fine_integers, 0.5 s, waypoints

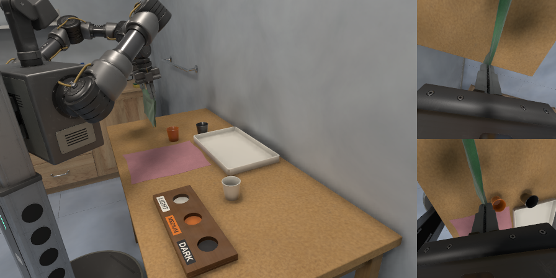R 508 -11 204, 12 -6 -99, 87 -48 13, 2. L 616 186 205, 11 -6 -99, -87 48 -13, 2. Base. Camera -339 -1006 526, 71 58 -40, 61 -79 -6
50810,-1107,20441,26077,15414,1070,230,61614,18623,20493,-15625,26415,-1674,219,0,0,0

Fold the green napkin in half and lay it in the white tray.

61001,-6132,22833,22627,18340,2950,515,65567,15890,23402,-18342,22671,-3206,452,-1,0,-1
